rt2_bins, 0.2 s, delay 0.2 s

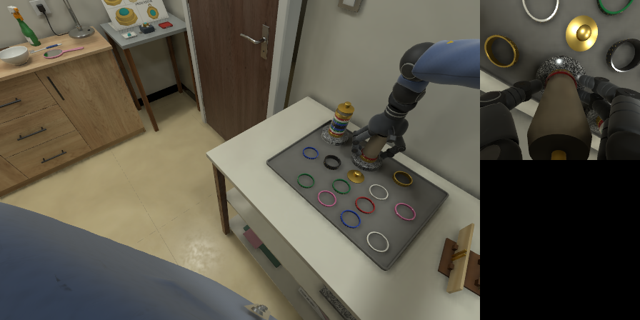R 866 43 56, 1 -2 -100, -34 94 -3, 63, tips 0 -43 170, 15 43 172, -15 42 172. Camera 118 47 704, 49 41 -77, 64 -77 -1

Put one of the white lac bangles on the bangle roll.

0 106 116 142 128 128 128 146 128 128 128 128 128 128 128 128 128
